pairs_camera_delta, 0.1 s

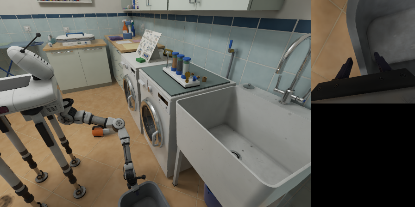R -154 665 1147, 9 81 58, 49 47 -73, 64. Base. Camera 1307, -1 -85 -53

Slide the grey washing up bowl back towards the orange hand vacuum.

position x=+1 y=+2 z=+1 rotation rx=+0.0 ry=+0.0 rz=-0.1
